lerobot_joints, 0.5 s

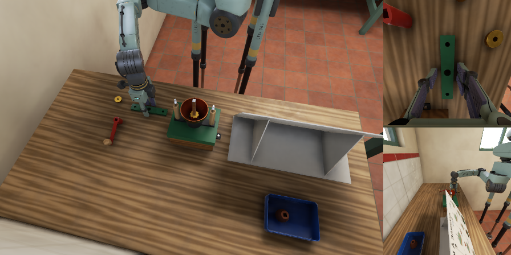R joints 105 93 -88 126 93 -89 -68, 516 -264 25, 0 0 -100, -100 2 0, 44. Torso joints 613. Base. Camera 932 11 725, -45 -11 -89, -19 98 -2
{"j1.pos": 105.3, "j2.pos": 93.3, "j3.pos": -88.5, "j4.pos": 125.6, "j5.pos": 93.4, "j6.pos": -89.2, "j7.pos": -68.3, "grip.pos": 36, "t1.pos": 613.3, "forward.pos": 0.0, "left.pos": 0.0, "turn_left.pos": 0.0}

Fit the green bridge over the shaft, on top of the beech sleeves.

{"j1.pos": 105.3, "j2.pos": 92.9, "j3.pos": -89.1, "j4.pos": 125.7, "j5.pos": 92.7, "j6.pos": -89.0, "j7.pos": -68.3, "grip.pos": 17, "t1.pos": 613.3, "forward.pos": -0.1, "left.pos": 0.0, "turn_left.pos": 0.0}
